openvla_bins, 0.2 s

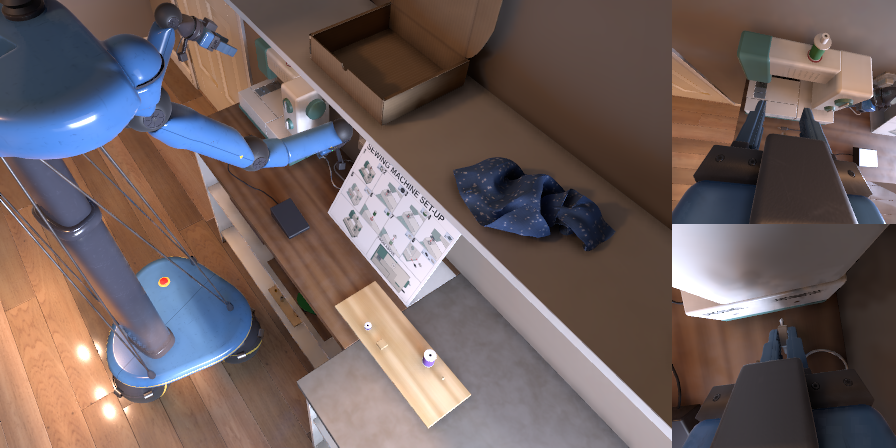R -49 -250 1836, -29 17 94, 83 -45 33, 13. L -344 -562 1662, 58 10 81, 56 67 -49, 50. Base. Camera 2168, 0 -59 -81

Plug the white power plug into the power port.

136 120 134 128 128 128 1 128 128 128 128 128 128 136 128 128 128
